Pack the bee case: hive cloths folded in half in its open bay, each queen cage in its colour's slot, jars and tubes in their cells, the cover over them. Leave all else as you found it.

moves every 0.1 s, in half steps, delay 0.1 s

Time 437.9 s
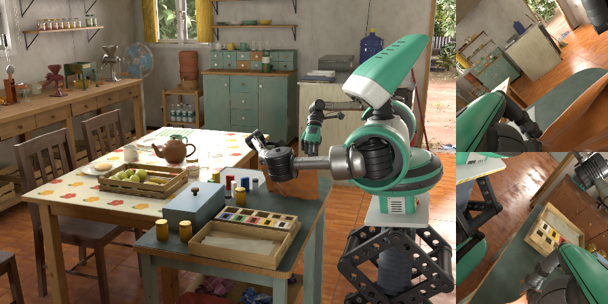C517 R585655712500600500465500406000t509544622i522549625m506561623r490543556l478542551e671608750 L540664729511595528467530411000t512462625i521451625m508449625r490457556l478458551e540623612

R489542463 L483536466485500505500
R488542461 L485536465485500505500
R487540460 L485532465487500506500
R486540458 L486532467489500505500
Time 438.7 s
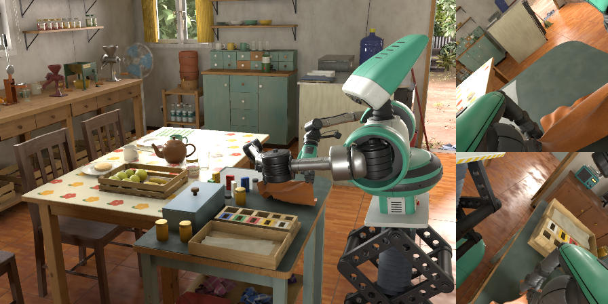C517 R579671696500600500465500406000t509544622i522549625m506560623r490543556l478542551e660615753 L535676715504599511465512407000t512462625i521451625m508449625r490457556l478458551e537622606

R485538456 L485524465488500503500
R484536457 L485522465490500503500
R485536456 L484522463493500503500e492494479
R486534458 L486520462495502503500
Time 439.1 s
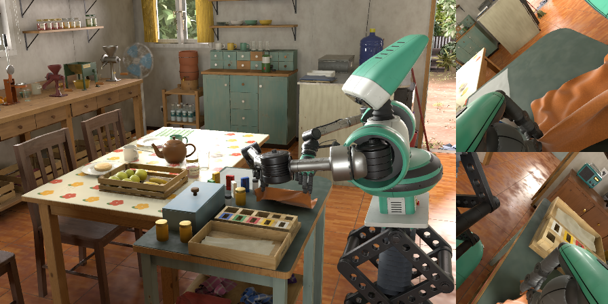C517 R576679688500600500465500406000t509544622i522549625m506560623r490543556l478542551e651618754 L532681707502600504465504406000t512462625i521451625m508449625r490457556l478458551e535622602

R486534458 L487518464495502503500
R486534458 L488518466
R484532459 L485518465496500502500
R486530458 L486520462
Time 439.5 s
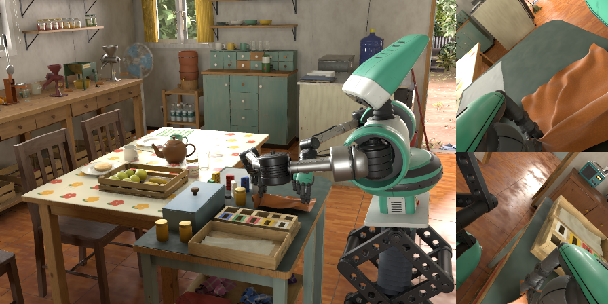C517 R573685680500600500465500406000t509544622i522549625m506560623r490543556l478542551e642623753 L529685700500600501465501406000t512462625i521451625m508449625r490457556l478458551e534622596

R486528458 L487522464
R488528461 L490524474
R489530468 L494528487
R492532475 L499536498
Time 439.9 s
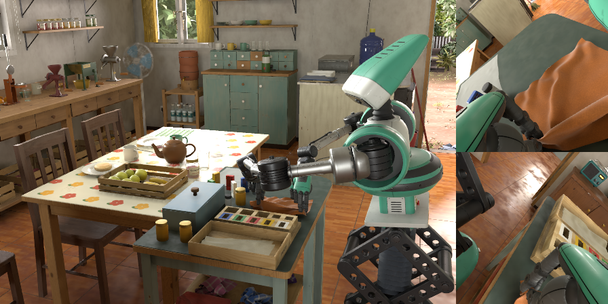C517 R570691672500600501465501406000t509544622i522549625m506560623r490543556l478542551e635628751 L527690694500600500465500406000t512462625i521451625m508449625r490457556l478458551e534625592

R495532480 L502538504
R498522487 L502526504e504508509
hold
hold
